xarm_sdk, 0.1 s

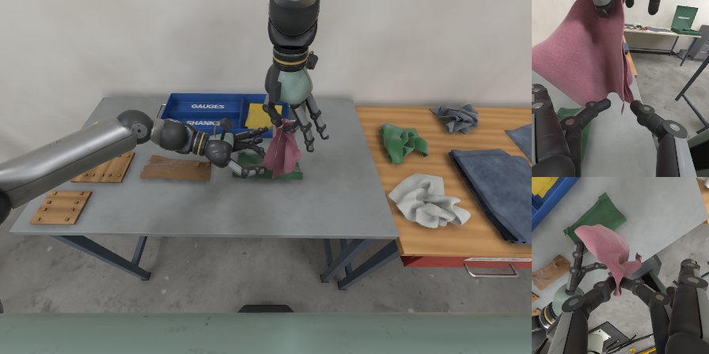R 523 -43 309, -1 -1 -100, -55 -83 1, 0, tips 0 -13 144, 23 89 140, 0 5 144, -23 77 145. L 509 12 198, -9 -94 -34, -100 9 1, 27, tips 0 24 145, 23 -101 131, 0 -21 147, -23 -101 131. Base. Head 0 54. Camera 128 1 665, 58 0 -81, 0 -100 0
right.set_servo_cartesian([522.7, -42.6, 309.3, 179.3, 0.0, -33.6])
right.set_gripper_position(2)
right.move_thumb(0.0, -13.0, 144.3)
right.move_index(23.0, 88.9, 140.1)
right.move_middle(0.0, 5.0, 144.1)
right.move_ring(-23.0, 77.2, 145.3)
left.set_servo_cartesian([509.1, 11.5, 197.5, 178.3, -70.2, -93.7])
left.set_gripper_position(184)
left.move_thumb(0.0, 23.5, 144.8)
left.move_index(23.0, -100.9, 130.7)
left.move_middle(0.0, -21.5, 146.6)
left.move_ring(-23.0, -100.6, 131.0)
base.move(0.0, 0.0, 0.0)
head.move(0.0, 54.4)

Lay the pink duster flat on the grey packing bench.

right.set_servo_cartesian([522.7, -42.5, 309.6, 179.3, -0.1, -33.5])
right.set_gripper_position(0)
right.move_thumb(0.0, 0.3, 138.6)
right.move_index(23.0, 89.1, 140.2)
right.move_middle(0.0, -11.5, 135.5)
right.move_ring(-23.0, 77.3, 145.6)
left.set_servo_cartesian([508.3, 6.2, 195.5, 178.4, -70.2, -93.7])
left.set_gripper_position(190)
left.move_thumb(0.0, 24.0, 145.0)
left.move_index(23.0, -103.1, 128.6)
left.move_middle(0.0, -21.9, 146.5)
left.move_ring(-23.0, -102.7, 129.0)
base.move(0.2, 0.0, 0.0)
head.move(-0.2, 54.4)
